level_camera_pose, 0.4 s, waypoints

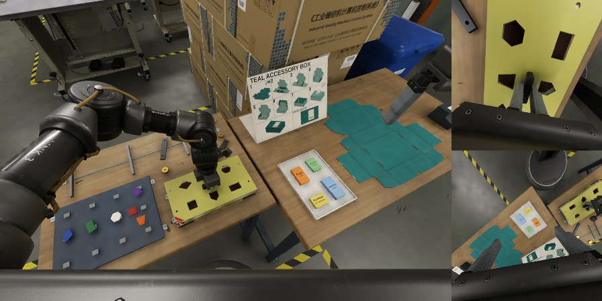R 362 259 261, 0 100 0, -100 0 0, 110. L -61 680 332, 0 100 0, 41 0 -91, 14. Base. Head 0 54. Camera 743, 0 81 58, 100 0 0
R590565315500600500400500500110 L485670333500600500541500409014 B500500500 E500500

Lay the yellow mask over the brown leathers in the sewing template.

L485672333500600500541500409007
